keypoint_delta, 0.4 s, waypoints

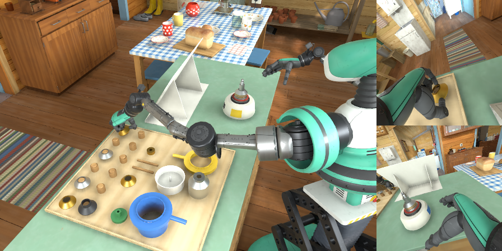R 413 719 1254, -57 65 -50, -68 -4 73, 96, tips 15 -12 123, 21 106 124, 4 106 125, -13 107 122, -28 104 102. L -281 833 1005, 5 99 13, 100 -4 -9, 24, tips 17 -20 107, 17 -73 107, 6 -45 63, -10 -43 56, -22 -42 51. Base. Camera 858, 0 63 78, 100 0 0

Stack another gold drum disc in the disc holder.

R499500500500500501500501501t500500500 L500505500504501498496501499t500503500i500500500m500500500r500500500l500500500 B500500500
